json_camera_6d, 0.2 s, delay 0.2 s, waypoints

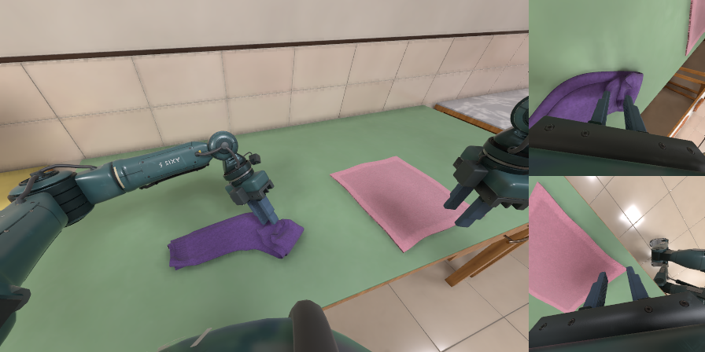R 385 72 406, 1 77 64, -17 63 -76, 34. L 9 106 509, 49 82 28, 68 -17 -71, 25. Base. Camera 1271, 0 -76 -65
{"right": {"position": [0.385, 0.072, 0.406], "rotation": [0.986, 0.103, -0.133, -0.168, 0.633, -0.756], "gripper": 0.034}, "left": {"position": [0.009, 0.106, 0.509], "rotation": [0.541, -0.541, 0.644, 0.680, -0.168, -0.713], "gripper": 0.025}, "base": [0.000, 0.000, 0.000]}

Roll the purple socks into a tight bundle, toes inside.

{"right": {"position": [0.384, 0.072, 0.406], "rotation": [0.986, 0.103, -0.133, -0.168, 0.633, -0.756], "gripper": 0.034}, "left": {"position": [0.015, 0.079, 0.479], "rotation": [0.539, -0.539, 0.647, 0.812, 0.128, -0.570], "gripper": 0.039}, "base": [0.000, 0.000, 0.000]}
